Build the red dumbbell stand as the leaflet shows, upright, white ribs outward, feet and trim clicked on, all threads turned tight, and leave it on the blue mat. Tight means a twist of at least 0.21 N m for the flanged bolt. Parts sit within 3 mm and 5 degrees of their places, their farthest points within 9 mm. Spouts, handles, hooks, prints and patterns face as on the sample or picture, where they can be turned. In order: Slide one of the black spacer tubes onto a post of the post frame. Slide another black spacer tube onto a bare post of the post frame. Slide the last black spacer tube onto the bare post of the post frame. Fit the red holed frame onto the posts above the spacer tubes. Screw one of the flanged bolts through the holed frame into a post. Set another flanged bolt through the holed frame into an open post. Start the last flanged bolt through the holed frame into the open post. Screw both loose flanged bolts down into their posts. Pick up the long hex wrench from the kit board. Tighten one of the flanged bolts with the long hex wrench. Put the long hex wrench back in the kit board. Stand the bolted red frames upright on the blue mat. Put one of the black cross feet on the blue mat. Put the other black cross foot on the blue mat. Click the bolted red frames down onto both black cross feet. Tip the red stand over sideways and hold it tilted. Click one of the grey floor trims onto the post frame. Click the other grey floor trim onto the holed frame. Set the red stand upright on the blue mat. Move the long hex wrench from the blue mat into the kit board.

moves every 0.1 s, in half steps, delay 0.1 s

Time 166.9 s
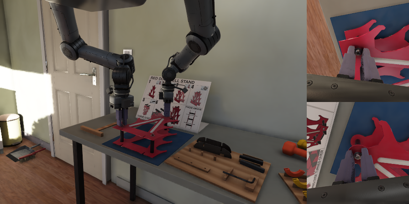C514 R520579498500600500522500403016e545483433 L468578456500600500566500575016e402498490

R502500499500396500500 L502500499500396500500
R498500501500396500500 L501500502500394500500e492508486
R500500500500394500500 L499500498500394500500e497500499
R499498503500394500500 L500500500500394500500e495502496
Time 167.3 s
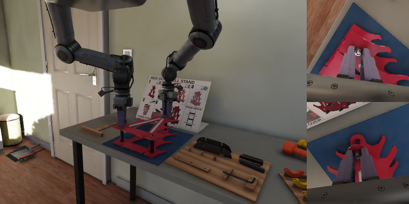C514 R520579498500600500586500449016e547478437 L468579456500600500491500600016e400500487

R501498502500394500500 L500500500500394500500e498502497
R499500498500400500500 L500500500500400500500
R502502499500424500500 L500500500500424500500e491508485
R502502499500454500500 L499502498500452500500
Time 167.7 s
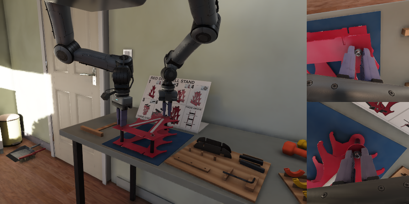C514 R520579498500600500597500523016e547473440 L468579456500600500425500566016e399501484

R500500500500478500500 L500502500500478500500
L500500500
L500500500500500500500
hold
